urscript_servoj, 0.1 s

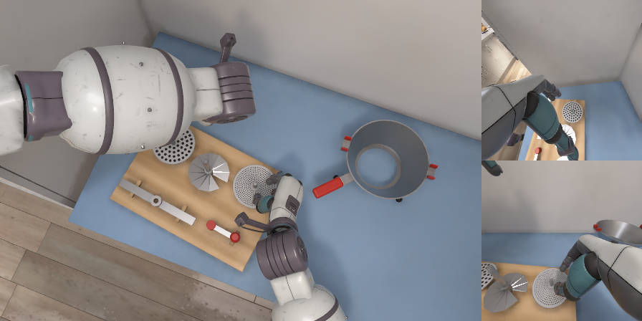R joints 65 51 -37 120 41 -69 72, 723 -175 100, 10 46 -88, 97 -22 0, 14, tips 21 33 153, 23 82 155, 8 54 93. L joints 165 -1 -144 84 134 -82 172, 767 23 290, 25 -7 -97, 46 -87 18, 119, tips 21 13 152, 30 -130 154, 6 -130 154. Torso joints 375. Base. Camera 504 -222 1156, 24 12 -96, 45 -89 0
servoj([1.1327, 0.8905, -0.6493, 2.1007, 0.7127, -1.1958, 1.2640]) # right
rq_move(224) # right
set_thumb([0.021, 0.033, 0.153]) # right
set_index([0.023, 0.082, 0.155]) # right
set_middle([0.008, 0.054, 0.093]) # right
servoj([2.8792, -0.0126, -2.5131, 1.4718, 2.3349, -1.4341, 2.9972]) # left
rq_move(0) # left
set_thumb([0.021, 0.013, 0.152]) # left
set_index([0.030, -0.130, 0.154]) # left
set_middle([0.006, -0.130, 0.154]) # left
set_torso([0.375])
set_base([0.000, 0.000, 0.0000])

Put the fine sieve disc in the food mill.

servoj([1.1171, 0.8560, -0.6683, 2.0743, 0.6661, -1.1782, 1.2648]) # right
set_index([0.023, 0.083, 0.155]) # right
set_middle([0.008, 0.055, 0.093]) # right
servoj([2.8800, -0.0125, -2.5129, 1.4727, 2.3349, -1.4340, 2.9977]) # left
set_base([0.000, 0.000, -0.0003])
